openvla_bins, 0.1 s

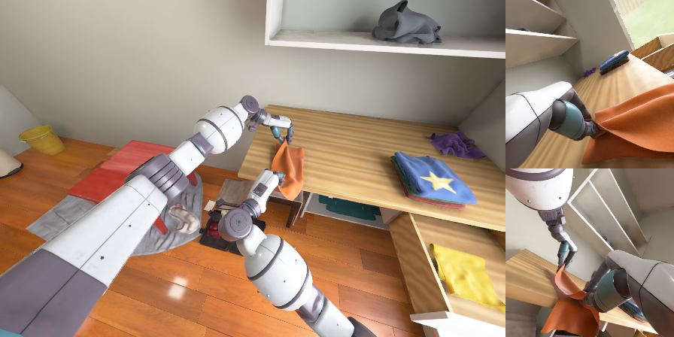R 90 52 651, 49 2 87, 42 -88 -21, 0, tips 21 49 153, 31 62 155, 6 59 154. L 162 -130 821, 36 63 69, -93 30 21, 0, tips 25 -51 154, 24 -68 156, 6 -55 152. Base. Head 0 46. Camera 1352, 0 -69 -72

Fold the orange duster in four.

126 130 131 129 130 127 0 128 128 128 128 128 128 128 128 128 125 130 131 129 130 129 0 128 128 128 128 128 128 128 128 128 128 128 128 128 128
